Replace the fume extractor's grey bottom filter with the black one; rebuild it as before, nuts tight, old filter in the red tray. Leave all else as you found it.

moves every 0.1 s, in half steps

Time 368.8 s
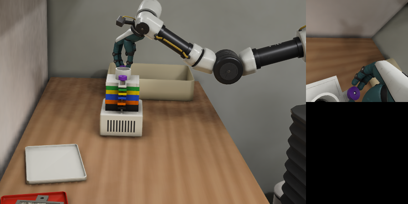C517 R481600683500600500435500576032t514525624i524573625m506571625r491541557l478541552e567592655

R504450483501492502500i500502500m501504500r499499503l500499503
R505458468502482499500r500499506l501498505
R504474449502474499500l500499504
R504486438500468500500r500500504
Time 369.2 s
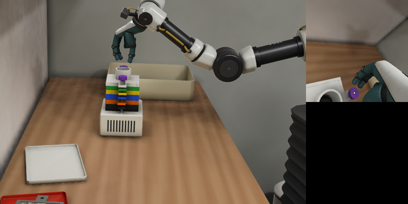C517 R481594676500600501426499567038t515521624i524573625m507573625r490540564l478539558e566589652

R505494430500464500500r500500502l500500502
R506496431500462500500r500500502
R505498430500462500500l501500501
R504498432500462500500
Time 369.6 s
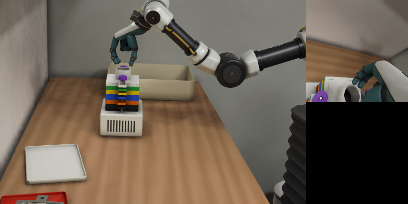C517 R482594662500600501411499546038t515520624i524573625m507573625r490540566l479539559e567593647

R503496430500464500500
R505496434500466500500
R505496445500470500500
R504498460500478500500
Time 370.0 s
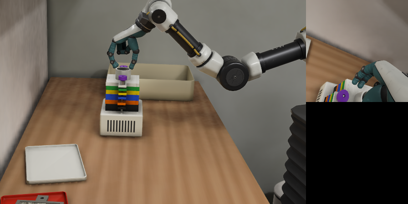C517 R482594650500600501403499525038t515520624i524573625m507573625r490540566l479539559e568594642

R502496478500488500500
R503496490
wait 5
R504496500
hold
